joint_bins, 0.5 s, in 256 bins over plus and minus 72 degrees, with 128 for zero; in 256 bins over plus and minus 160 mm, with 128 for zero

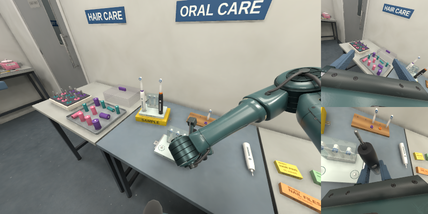R joints 103 23 -121 128 -121 104 114, 405 -179 123, 54 -51 -67, -26 -86 44, 27. L joints 6 49 48 133 -125 79 15, 413 464 391, 97 11 -19, 12 -99 4, 110. Torso joints 373. Base. Head -3 34. Camera 118 -5 519, 82 -4 -57, -5 -100 0

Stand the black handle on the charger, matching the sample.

132 115 128 120 138 127 168 0 127 127 128 128 128 128 128 255 130 128 128 128 128 128
